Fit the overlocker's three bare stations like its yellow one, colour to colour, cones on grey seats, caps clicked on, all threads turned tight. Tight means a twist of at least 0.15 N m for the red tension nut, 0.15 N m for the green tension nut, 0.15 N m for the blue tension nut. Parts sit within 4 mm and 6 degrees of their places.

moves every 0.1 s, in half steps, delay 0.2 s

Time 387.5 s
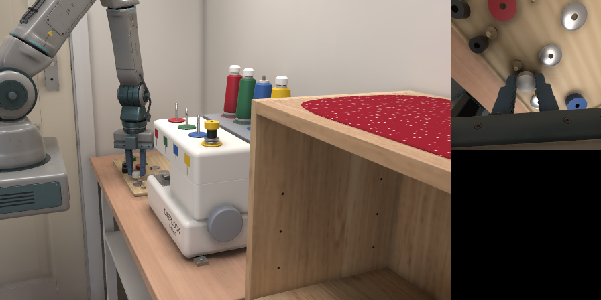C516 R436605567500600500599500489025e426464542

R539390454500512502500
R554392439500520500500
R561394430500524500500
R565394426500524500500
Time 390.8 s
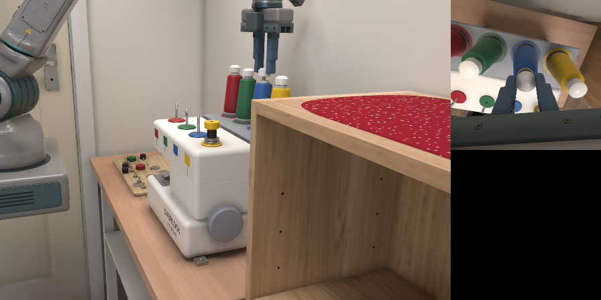C516 R521525502500600500565500424025e434459496

hold
hold
R500506500500500500511
hold
hold
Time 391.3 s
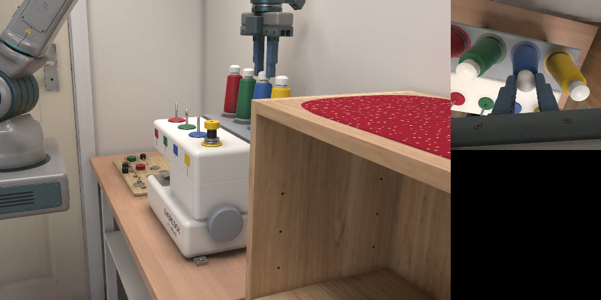C516 R521526502500600500565500424025e434459496

hold
R500488500
R500474500
R500468500
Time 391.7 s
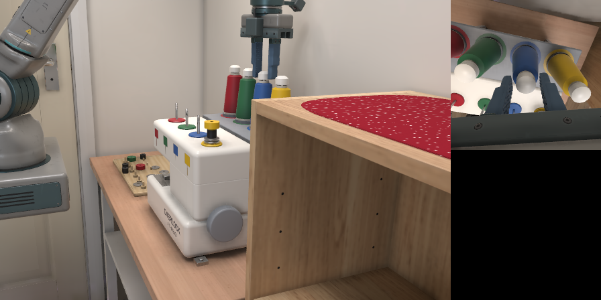C516 R521527502500600500565500424036e434459496

R498480500
R500492500
hold
R500500502500500500464
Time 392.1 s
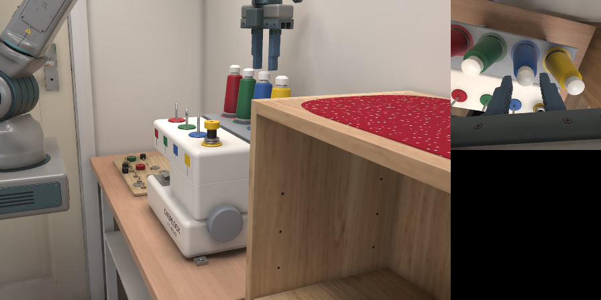C516 R521522502500600500565500424036e433459496

hold
R500500500
hold
R500504500
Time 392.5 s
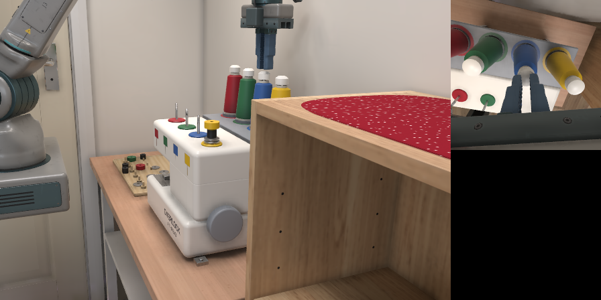C516 R521522502500600500565500424000e433459496

R500510500
R500518500
R500522500
R500526500
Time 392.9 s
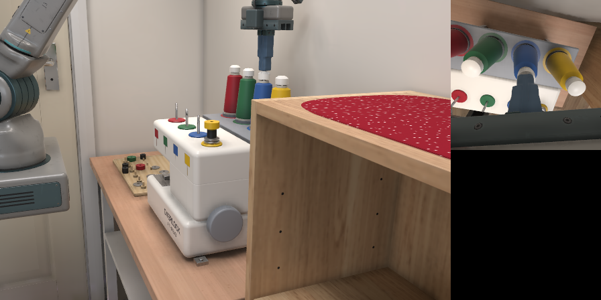C516 R521523502500600500565500424000e433459496

R500532500
R502532500
hold
R502528500
